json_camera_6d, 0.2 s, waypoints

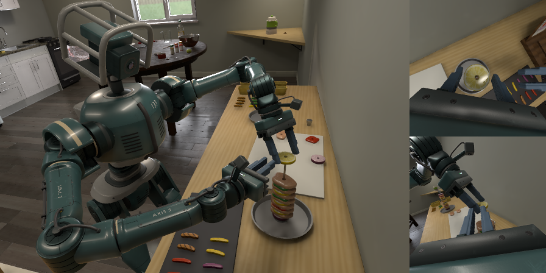R 167 72 693, 72 -37 58, 69 31 -65, 14. L 237 54 755, 34 94 5, -84 33 -43, 66. Base. Camera 704, -9 -86 -50
{"right": {"position": [0.167, 0.072, 0.693], "rotation": [-0.061, -0.873, -0.484, 0.690, 0.313, -0.652], "gripper": 0.014}, "left": {"position": [0.237, 0.054, 0.755], "rotation": [0.424, -0.104, -0.899, -0.838, 0.332, -0.434], "gripper": 0.066}, "base": [0.000, 0.000, 0.000]}

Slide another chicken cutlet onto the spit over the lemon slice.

{"right": {"position": [0.166, 0.072, 0.693], "rotation": [-0.060, -0.876, -0.478, 0.692, 0.309, -0.652], "gripper": 0.014}, "left": {"position": [0.236, 0.049, 0.752], "rotation": [0.429, -0.104, -0.898, -0.833, 0.340, -0.437], "gripper": 0.066}, "base": [0.000, 0.000, 0.000]}
